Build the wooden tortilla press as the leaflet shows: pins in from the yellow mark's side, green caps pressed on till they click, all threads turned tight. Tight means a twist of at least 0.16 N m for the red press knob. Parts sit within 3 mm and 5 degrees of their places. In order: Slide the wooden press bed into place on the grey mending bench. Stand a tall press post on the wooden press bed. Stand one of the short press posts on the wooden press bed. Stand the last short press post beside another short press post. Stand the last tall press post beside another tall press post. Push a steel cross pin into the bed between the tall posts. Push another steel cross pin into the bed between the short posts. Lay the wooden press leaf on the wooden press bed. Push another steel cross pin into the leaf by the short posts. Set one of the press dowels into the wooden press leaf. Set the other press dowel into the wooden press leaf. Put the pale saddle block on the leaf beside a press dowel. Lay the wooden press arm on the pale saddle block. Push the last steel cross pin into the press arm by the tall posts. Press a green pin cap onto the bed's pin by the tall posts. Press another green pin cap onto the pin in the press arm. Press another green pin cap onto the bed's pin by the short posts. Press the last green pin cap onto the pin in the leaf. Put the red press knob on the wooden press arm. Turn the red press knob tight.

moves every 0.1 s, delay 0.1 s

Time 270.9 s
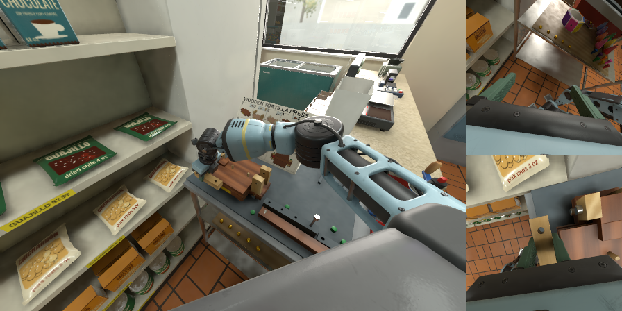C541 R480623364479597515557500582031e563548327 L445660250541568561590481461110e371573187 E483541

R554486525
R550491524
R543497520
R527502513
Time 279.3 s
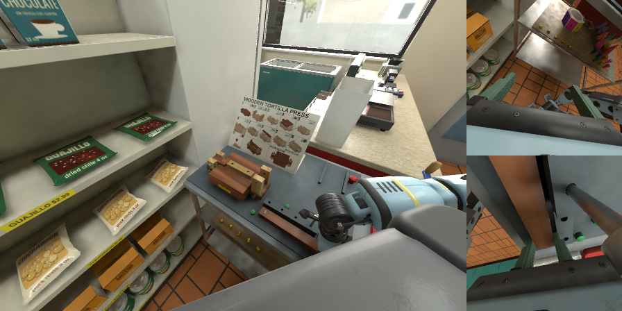C541 R584640292528594480561499580044e635550292 L445660250541568561590481461110e371573187 E483541

hold
R500503499
R500498500499500501500
R499491502
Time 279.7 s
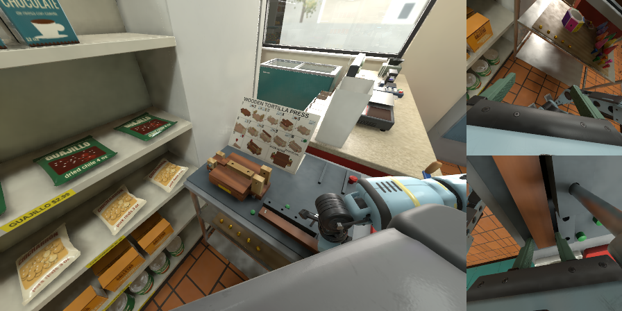C541 R584640292528594480561499580042e635550291 L445660250541568561590481461110e371573186 E483541

R498482503500500500500
R498480503501500500500
R498484502501500500500
R499490502
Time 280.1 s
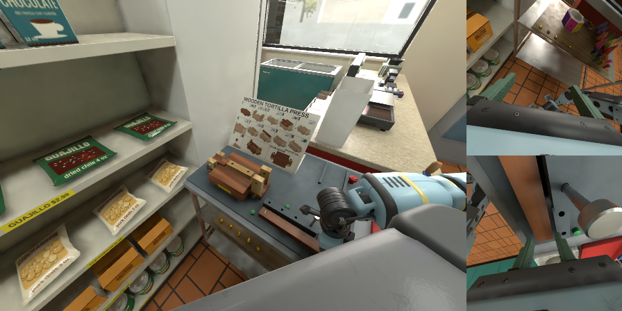C541 R584633293528594481561498579042e637548289 L445659250541568561590482461110e371573186 E483541

hold
hold
hold
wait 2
R501507499499499500500
